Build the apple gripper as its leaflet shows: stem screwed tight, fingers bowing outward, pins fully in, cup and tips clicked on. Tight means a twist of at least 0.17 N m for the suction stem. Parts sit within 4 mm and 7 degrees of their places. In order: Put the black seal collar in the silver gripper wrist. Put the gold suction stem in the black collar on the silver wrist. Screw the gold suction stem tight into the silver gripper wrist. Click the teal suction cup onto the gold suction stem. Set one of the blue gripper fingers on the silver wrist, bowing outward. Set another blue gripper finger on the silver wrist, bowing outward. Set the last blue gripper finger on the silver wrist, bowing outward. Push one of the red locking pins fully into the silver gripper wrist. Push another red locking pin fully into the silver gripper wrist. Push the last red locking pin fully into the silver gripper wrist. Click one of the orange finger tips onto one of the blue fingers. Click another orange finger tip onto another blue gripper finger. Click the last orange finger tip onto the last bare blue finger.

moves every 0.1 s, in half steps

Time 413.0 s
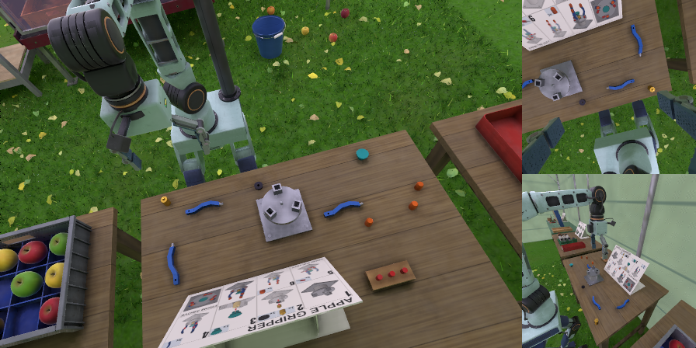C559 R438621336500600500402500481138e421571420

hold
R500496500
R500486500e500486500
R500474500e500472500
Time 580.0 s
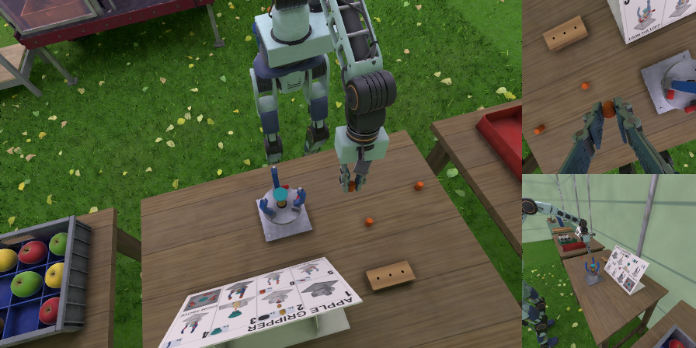C559 R536663336502599486400501493019e518565426

R415446496502506502500
R415446494502508502500
R413446494500508500500
R413450496500506500500
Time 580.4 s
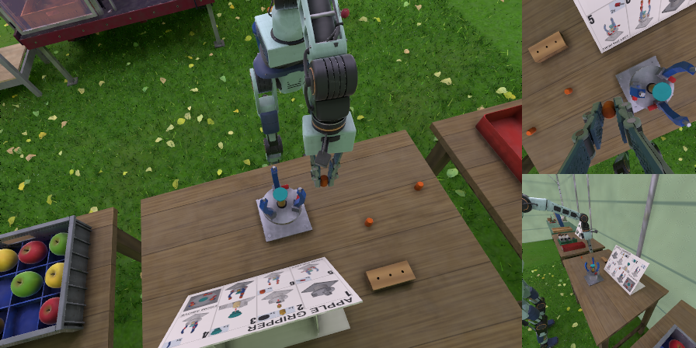C559 R518652335501599486400501498019e510561429

R417470496500506500500
R429496495500506500500
R457520496
R484530498
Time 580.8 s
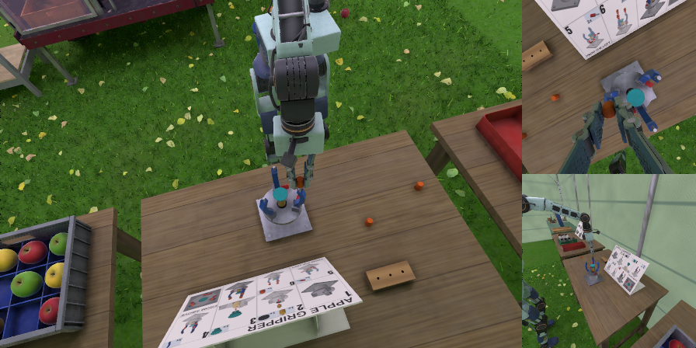C559 R506651334501599486400501501019e504561429

R498524500
hold
hold
hold
R502504500500500504500
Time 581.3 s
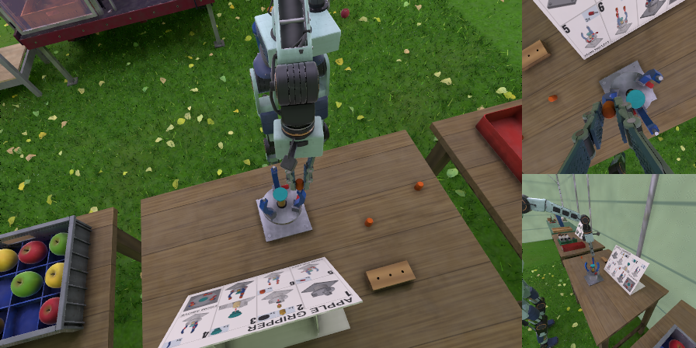C559 R505654334501599486400501501019e504562429

R502508500501500506500
R502510500503502506500
R502512500502500504500
R498512500500500502500
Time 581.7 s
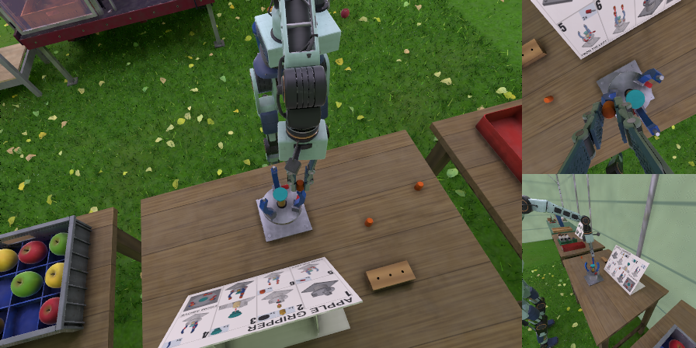C559 R506655334497599487400497501019e506563427

R496510502
R496510502
R498512500500500498500
R498516500500500496500
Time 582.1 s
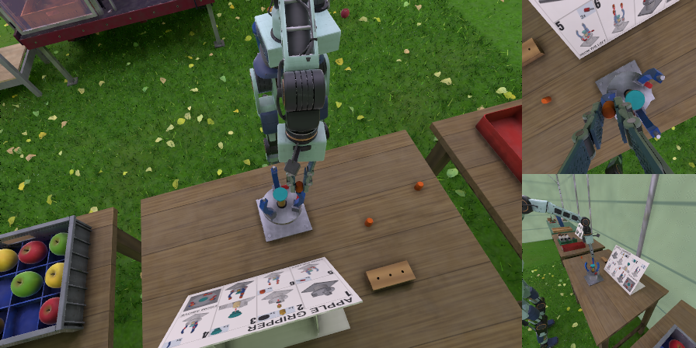C559 R505658334497599487400497501019e506563427

R498516500498500496500
R498518502500498496500
R500520502500498496500
R500520500
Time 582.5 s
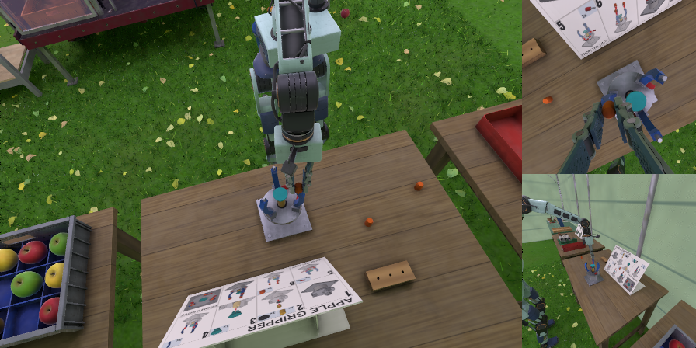C559 R505659335500599485400500501019e504563428

hold
hold
R502508500
R502504500
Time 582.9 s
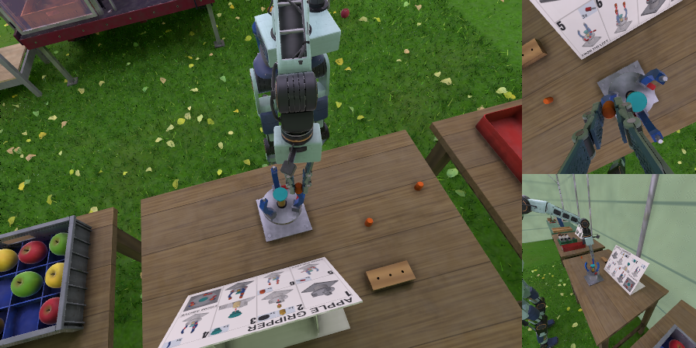C559 R505660334500599485400500501019e504562428

R502498500
R500494500
R500494500
hold
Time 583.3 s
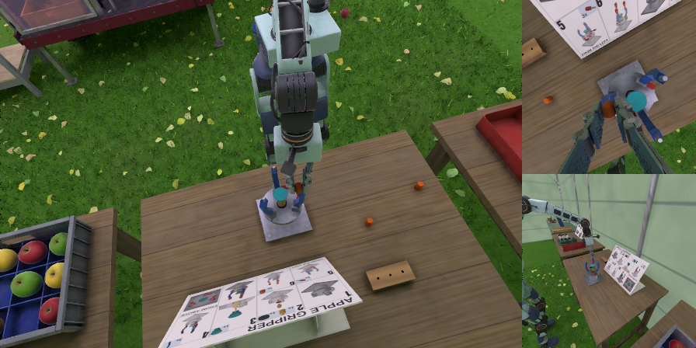C559 R505659335500599486400500501019e504562428

hold
R502498500
R502502500
hold
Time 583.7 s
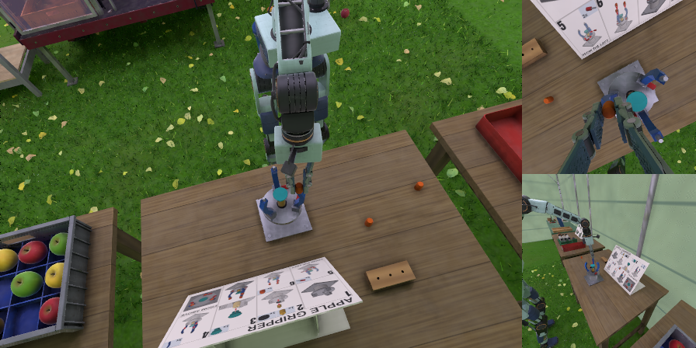C559 R505660334500599485400500501019e504562428

hold
hold
R500500500500500500515
R500500500500500500511
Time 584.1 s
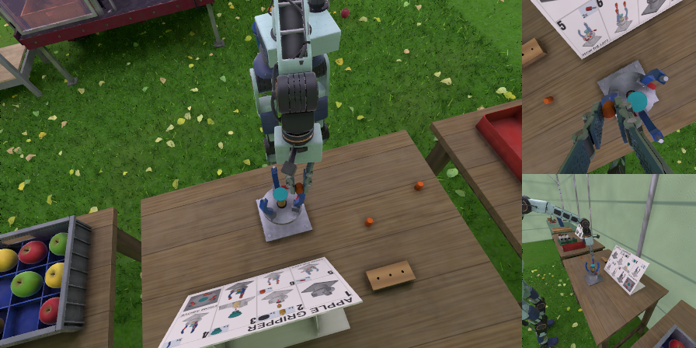C559 R505660334500599485400500501023e504562428

hold
hold
hold
hold
R498476504
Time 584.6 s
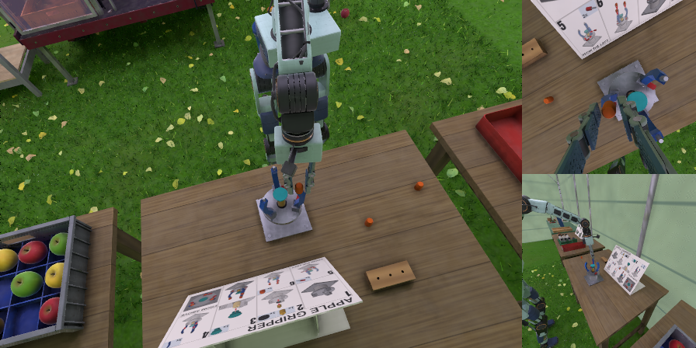C559 R505659335500599486400500501030e504562428

R503454512
R521446530500498500500
R545454548502494500505
R569472550502490500500
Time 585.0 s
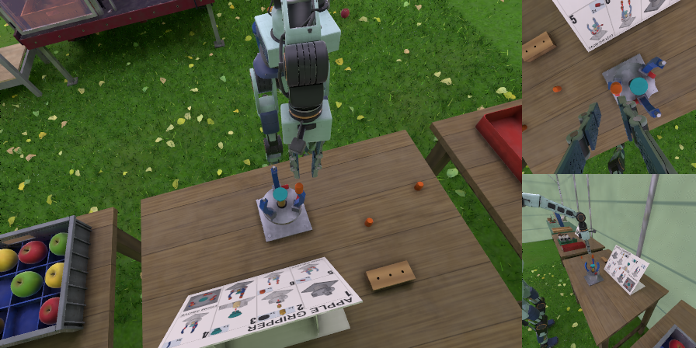C559 R511649342501599486400500498033e506556435

R589490544500486500512
R601502531500484500500
R606506516502484500506
R603520502502484500500
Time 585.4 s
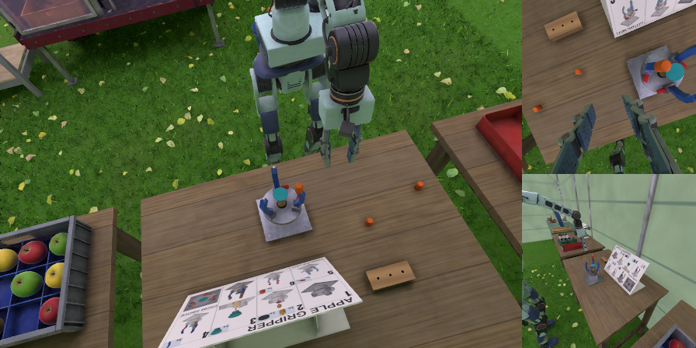C559 R533649348502599486401500486047e513552439

R593540489500484500500
R574562475500488500500
R559580464500490500500
R544590456500492500500
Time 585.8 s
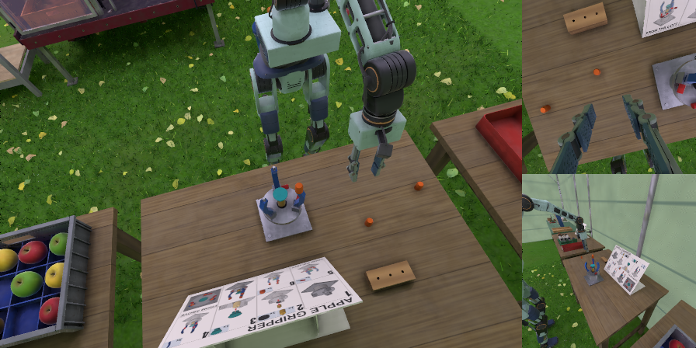C559 R547661343503599487402500478047e520560431

R536592454500494498505
R530590455498494498500
R528592455498494498500
R525592463498496500497
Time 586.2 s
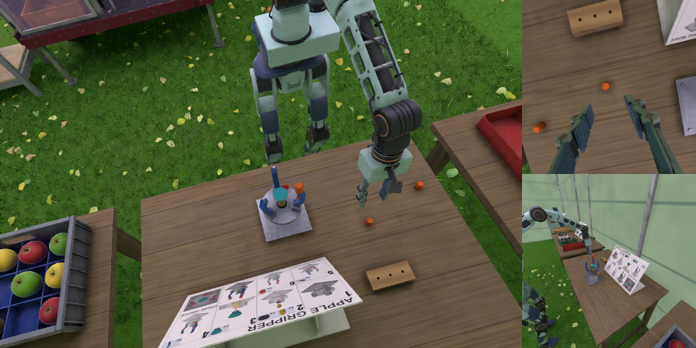C559 R556684333504599487404500473052e525577419

R515586472498496500500
R506566483
R501546492
R500524498
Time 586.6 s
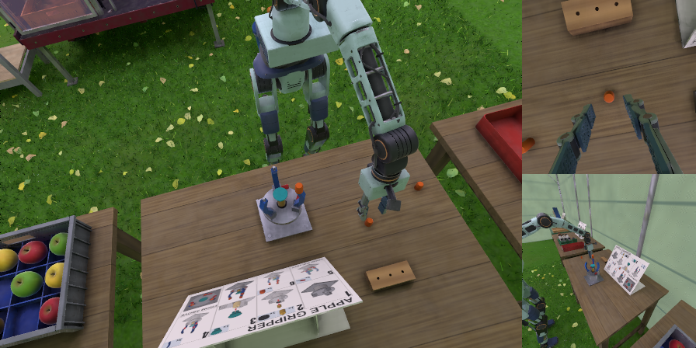C559 R557696330504599487404500472049e528588413

R500508500
hold
hold
hold
hold
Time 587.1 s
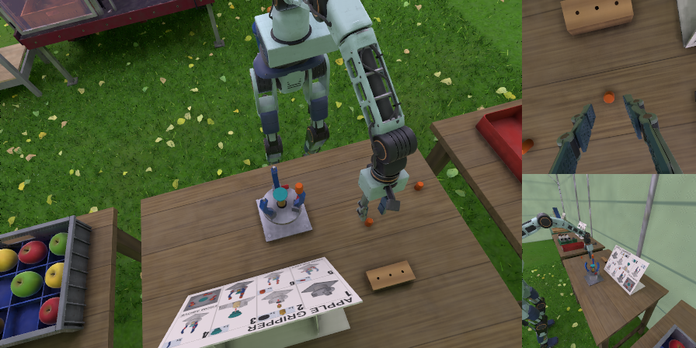C559 R557697330504599487404500472049e528588413

R500522496500500500492
R501544494500500500488
R501554492
R501550494
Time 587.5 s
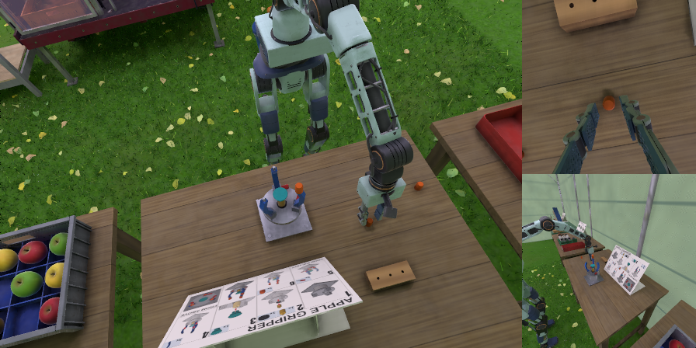C559 R558706329504599487404500472037e529594411

R502542496
R502534496
R502518496
hold
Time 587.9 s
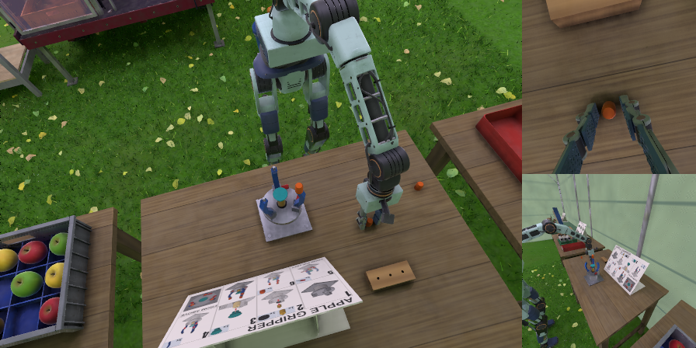C559 R558712328504599487404500472037e529599409

hold
R500498500500500500463
hold
hold
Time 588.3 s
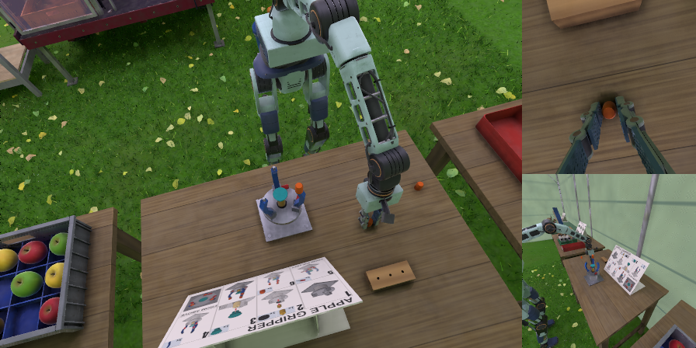C559 R558712328504599487404500472020e530599409

hold
hold
hold
R500498500
R500486500
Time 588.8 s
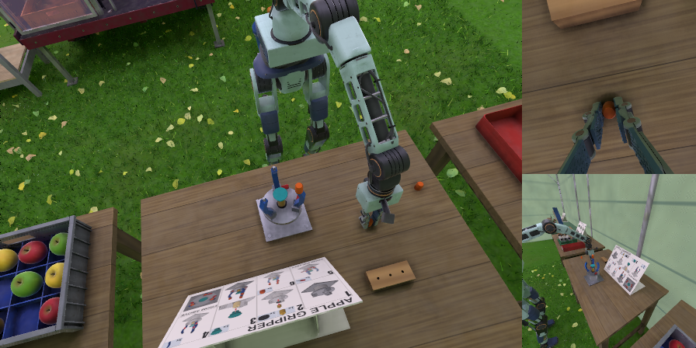C559 R558711328504599487404500472019e529599409

R500472500
R500458500
R500454500
R500460500
